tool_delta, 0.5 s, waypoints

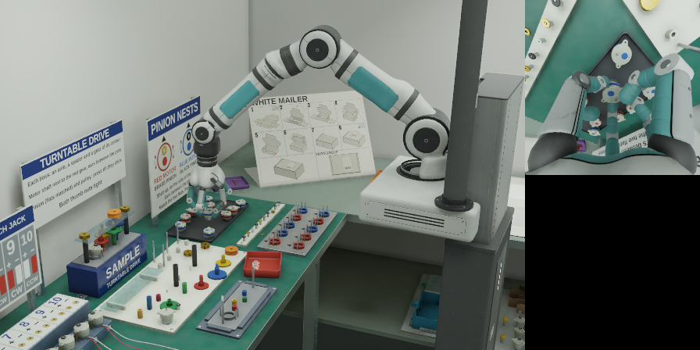R -156 819 1891, 0 100 1, -85 -1 53, 28, tips 0 -21 147, 26 -8 109, 14 18 146, -13 18 146, -26 -8 109. Camera 885, 0 35 94, 100 0 0

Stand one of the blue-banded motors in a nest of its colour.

R439417466499500492485t500507497i500500500m496493496r503497498l500500500
